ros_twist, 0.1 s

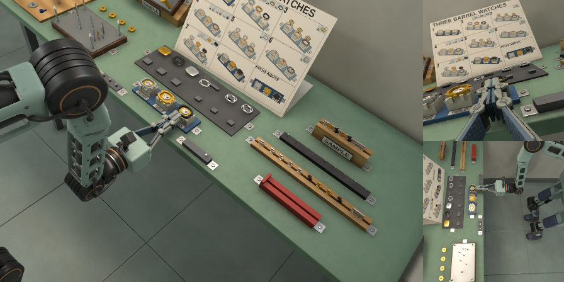R 656 -40 862, 100 1 1, 1 -100 0, 0. Base. Camera 177 -503 1616, 51 36 -78, 67 -73 11

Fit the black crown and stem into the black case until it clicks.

twist: {linear: {x: 0.000, y: 0.000, z: 0.000}, angular: {x: 0.00, y: 0.00, z: 0.00}}
gripper: {position: 0.000}
cmd_vel: {linear: {x: 0.000, y: 0.000}, angular: {z: 0.00}}
